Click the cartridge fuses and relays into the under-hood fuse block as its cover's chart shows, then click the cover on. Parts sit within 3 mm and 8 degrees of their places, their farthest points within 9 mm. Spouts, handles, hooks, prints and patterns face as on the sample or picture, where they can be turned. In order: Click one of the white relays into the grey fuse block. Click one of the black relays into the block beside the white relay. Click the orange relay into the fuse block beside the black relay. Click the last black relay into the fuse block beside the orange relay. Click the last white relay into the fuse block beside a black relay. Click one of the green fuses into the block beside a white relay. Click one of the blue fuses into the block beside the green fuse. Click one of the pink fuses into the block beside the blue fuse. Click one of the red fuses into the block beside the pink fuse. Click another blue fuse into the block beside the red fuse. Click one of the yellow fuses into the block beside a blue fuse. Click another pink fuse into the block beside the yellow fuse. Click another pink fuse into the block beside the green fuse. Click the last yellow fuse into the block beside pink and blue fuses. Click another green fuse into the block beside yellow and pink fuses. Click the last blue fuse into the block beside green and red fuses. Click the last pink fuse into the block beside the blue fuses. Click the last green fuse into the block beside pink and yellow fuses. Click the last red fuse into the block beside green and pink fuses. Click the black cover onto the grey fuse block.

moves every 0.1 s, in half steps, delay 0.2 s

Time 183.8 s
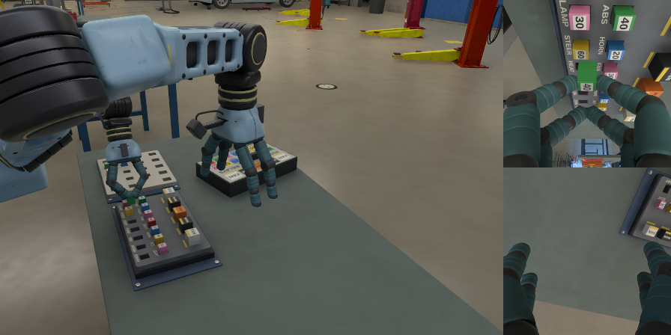C527 R496582396500600500432500573112t519434631i519566631m481566631r481434631e455522331 L428629459519590460590500543014t519515630i519485630m481493628r481506628e367548529

L500526490
hold
hold
hold
hold
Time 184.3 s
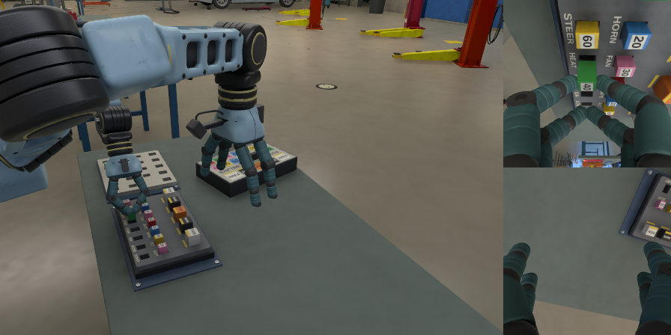C527 R495582396500600500432500573112t519434631i519566631m481566631r481434631e455522331 L429635452519589459590500543014t519515630i519485630m481493628r481506628e374551526

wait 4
L496500501
hold
hold
hold
L497502500498502501500
L498504501
L498508501498502501500
L497510500498502501500
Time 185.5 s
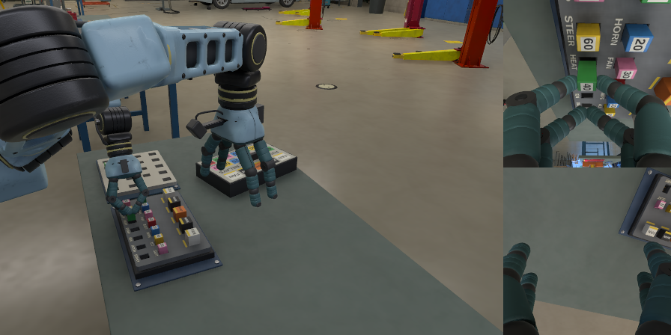C527 R496582396500600500432500573112t519434631i519566631m481566631r481434631e455522331 L429636452518589459590501543014t519515630i519485630m481493628r481506628e374552526

L497512500
L497510500
Lt500493498i500513495
hold
hold
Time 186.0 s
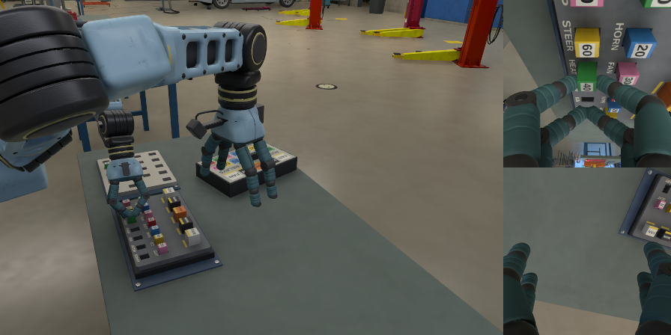C527 R496582396500600500432500573112t519434631i519566631m481566631r481434631e455522331 L429638452517589458591502542014t519515630i519485630m481493628r481506628e374553526

L497504500t500485494i500524488m500516492r500484491
L500508500t500474486i500538474m500530478r500470478
L500514500t500468480i500544464m500536469r500464468
L500520500e507504497
L500526500i500544464
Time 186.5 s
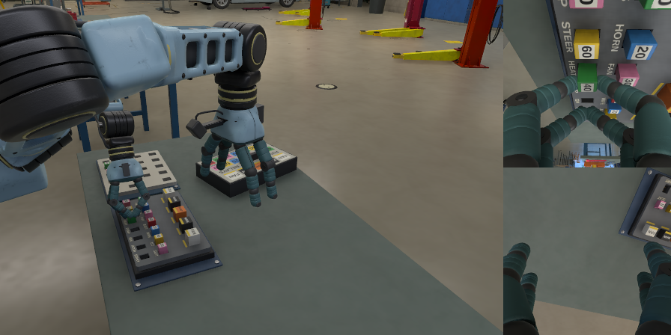C527 R495582396500600500432500573112t519434631i519566631m481566631r481434631e455522331 L429638452517589458591502542012t519514630i519486630m481495627r481505627e374554526

L499528498
L500526500t500470482
Lt500469481i500544465
L500506503
L498498504
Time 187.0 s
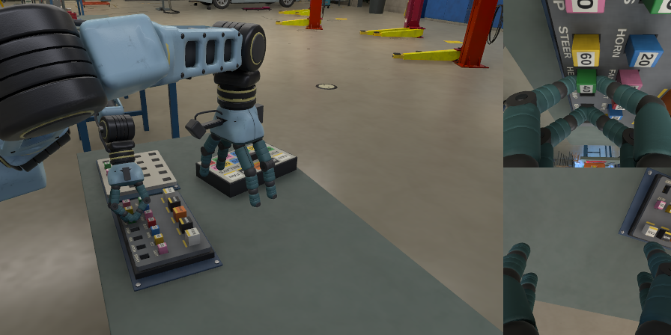C527 R495582396500600500432500573112t519434631i519566631m481566631r481434631e455522331 L429640452517589458591502542011t519513629i519485630m481495627r481505627e376554525

L498496504
hold
hold
hold
L497498503t500483492i500527486m500520487r500479487
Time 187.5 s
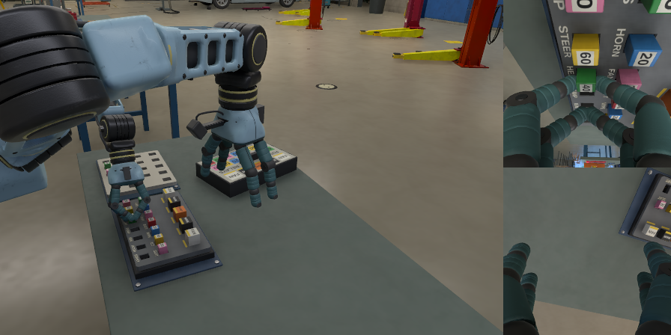C527 R496582396500600500432500573112t519434631i519566631m481566631r481434631e455522331 L429640452517589458591502542012t519513629i519485630m481495627r481505627e375554526

L494498502t500499500i500499500m500499500r500499500
Lt500502500i500498500m500498500r500502500
L493494501t500504500i500496500m500496500r500504500
L493478501t500504500i500497500m500497500r500504500
L492458506
L485448535i500500499r500502500
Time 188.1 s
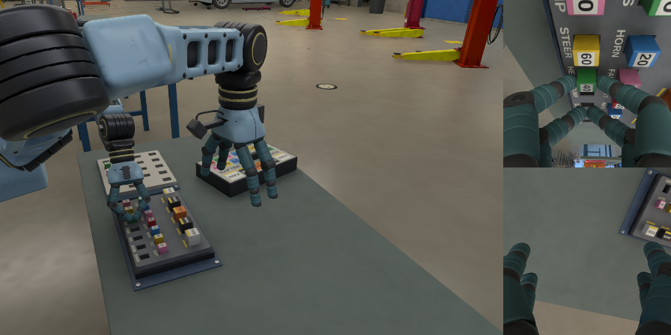C527 R496582396500600500432500573112t519434631i519566631m481566631r481434631e455522331 L429639453518589458591502542020t519518630i519481631m481491628r481508628e375553526

L475450568i500499500m500494501r500507501
L463464601t500501501m500491502r500509502
L457482622t500502501i500498501m500491502r500509502
L451496634502500499500m500493502r500507502
L449504638
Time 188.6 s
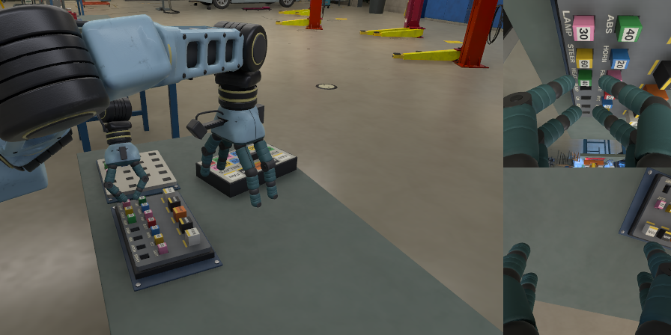C527 R496582396500600500432500573112t519434631i519566631m481566631r481434631e455522331 L425631464518589458591502542023t519519630i519480630m481485629r481515629e364549531

L449506638t500501500m500497501r500503501
L450506640
L449508641e408508500
L449508641
L449508641
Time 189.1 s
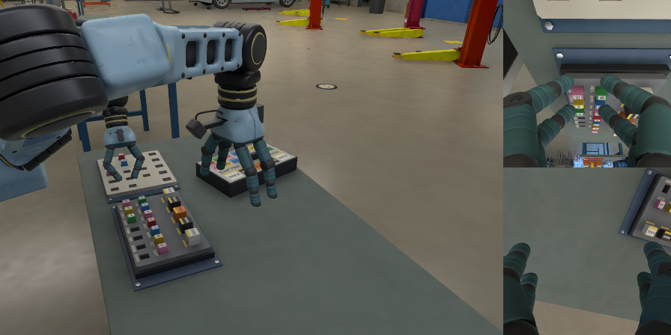C527 R495582396500600500432500573112t519434631i519566631m481566631r481434631e455522331 L414631494519589458591501542026t519521631i519479631m481479631r481521631e336552536

L450508640
L452510636
L455512629502500499500
L458518613
L464522598
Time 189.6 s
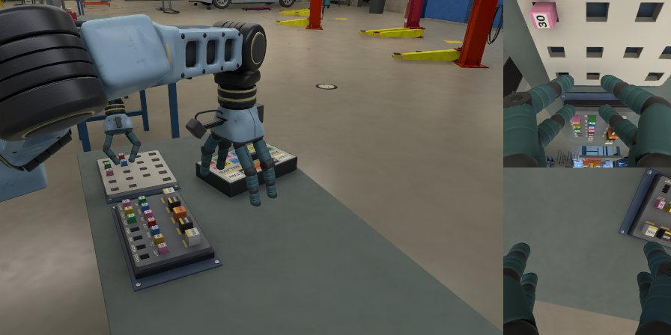C527 R495582396500600500432500573112t519434631i519566631m481566631r481434631e455522331 L405633522519589458591500542026t519521631i519479631m481479631r481521631e325554534

L470526578
L476526560
L484518538
L492510519
hold
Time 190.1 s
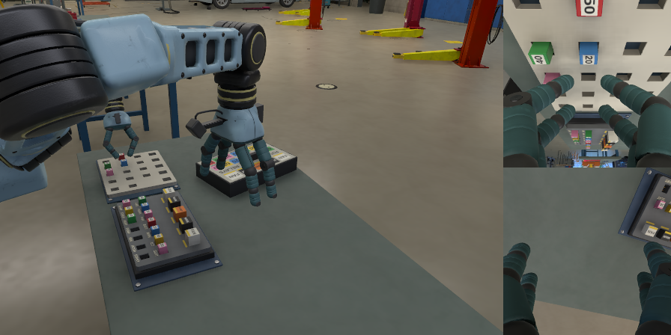C527 R495582396500600500432500573112t519434631i519566631m481566631r481434631e455522331 L399638537519589458591500542026t519521631i519479631m481479631r481521631e324557534

hold
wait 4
L500500497
hold
hold
hold
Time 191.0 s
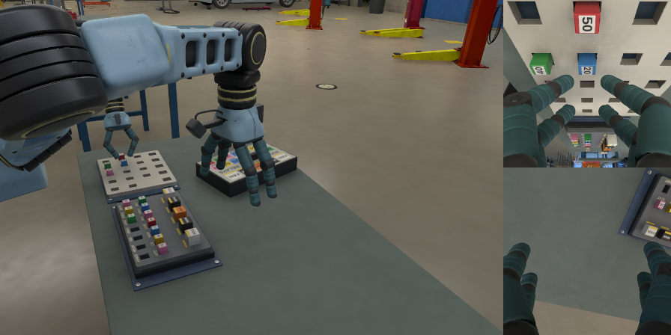C527 R495582396500600500432500573112t519434631i519566631m481566631r481434631e455522331 L399638538519589459591500542026t519521631i519479631m481479631r481521631e324557534

L499508498
L499516498500498500500
L499522498e510498502
L499524498e511500501
L499520498
L497516500
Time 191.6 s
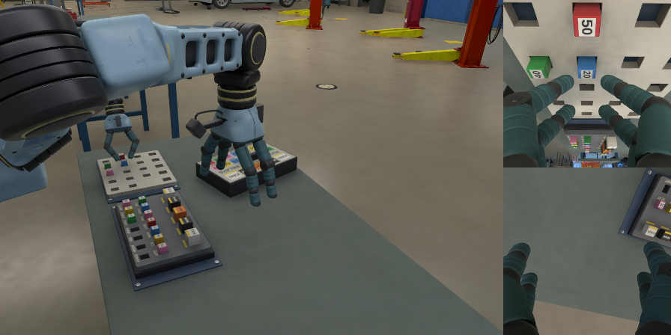C527 R495582396500600500432500573112t519434631i519566631m481566631r481434631e455522331 L399641538519589459590500543026t519521631i519479631m481479631r481521631e326557534

L497510500
hold
hold
L499500498
hold
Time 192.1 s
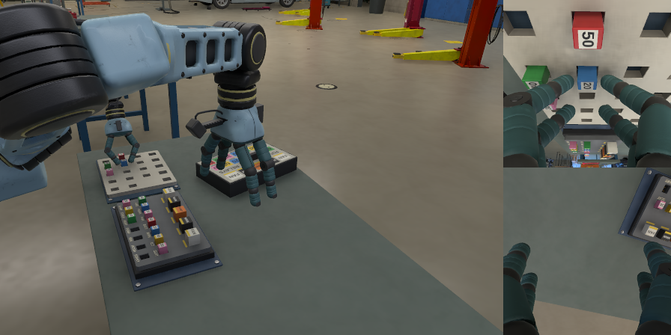C527 R495582396500600500432500573112t519434631i519566631m481566631r481434631e455522331 L399644538519589459590500543026t519521631i519479631m481479631r481521631e327558534

hold
Lt500496500i500505500m500504500r500495500
hold
Lt500496500i500505500m500504500r500495500
Lt500496500i500504500m500504500r500496500
Lt500498500i500504499m500503499r500496499
Lt500495498i500509497m500508497r500492497
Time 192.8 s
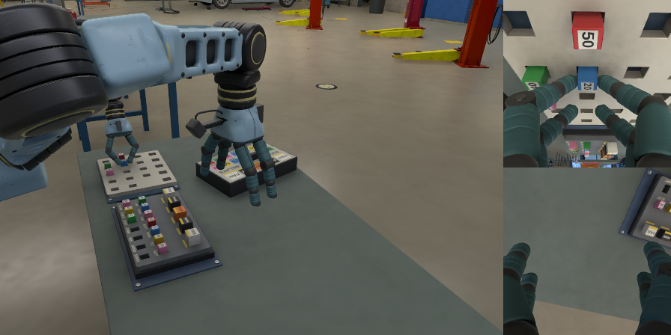C527 R495582396500600500432500573112t519434631i519566631m481566631r481434631e455522331 L399644538519589459590500543018t519517631i519483631m481483631r481517631e327558534

Lt500493497i500514494m500511495r500488495
Li500513495m500510496r500490496
L499488498t500492497i500513495r500493497
L499468498
L502444490r500497499
